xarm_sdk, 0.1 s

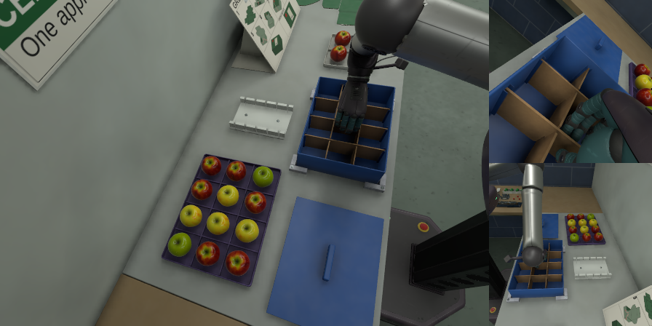R 387 -191 58, 0 4 -100, -9 99 4, 16, tips 15 31 124, 21 63 126, 4 62 125, -13 62 122, -28 64 109. Base. Camera 451 376 770, 27 -42 -87, -94 -33 -13
arm.set_servo_cartesian([386.5, -190.8, 57.8, 177.6, 0.2, -174.7])
arm.set_gripper_position(144)
arm.move_thumb(15.3, 31.3, 124.4)
arm.move_index(21.0, 62.7, 125.5)
arm.move_middle(4.4, 62.2, 124.9)
arm.move_ring(-12.7, 62.1, 121.7)
arm.move_little(-27.9, 64.4, 108.7)
base.move(0.0, 0.0, 0.0)

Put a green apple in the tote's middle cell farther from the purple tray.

arm.set_servo_cartesian([386.6, -190.5, 62.2, 177.6, 0.2, -174.7])
arm.set_gripper_position(141)
arm.move_thumb(15.3, 30.7, 124.0)
arm.move_index(21.0, 62.0, 124.8)
arm.move_middle(4.4, 62.3, 124.8)
arm.move_ring(-12.7, 62.4, 121.8)
arm.move_little(-28.0, 64.6, 108.7)
